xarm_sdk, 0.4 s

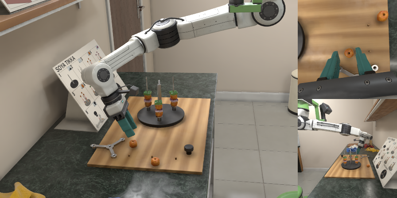R 786 305 900, -40 -4 -92, -10 99 0, 39. Base. Camera 476 1346 1494, 20 -89 -41, -98 -20 -6
arm.set_servo_cartesian([785.7, 304.9, 899.6, -179.9, -23.6, -174.3])
arm.set_gripper_position(353)
base.move(0.0, 0.0, 0.0)

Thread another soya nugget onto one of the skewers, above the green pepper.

arm.set_servo_cartesian([786.1, 306.4, 863.8, -179.9, -23.6, -174.3])
base.move(0.1, 0.0, 0.0)
